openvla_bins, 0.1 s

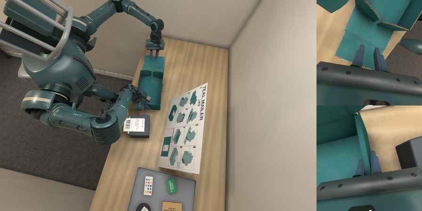R -59 8 915, 46 40 79, -10 91 -40, 9. L -31 -318 987, -12 63 76, -97 8 -22, 24. Base. Camera 1655, 4 -40 -92

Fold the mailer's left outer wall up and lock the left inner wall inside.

128 128 128 128 128 128 15 129 119 130 124 111 113 56 128 128 128
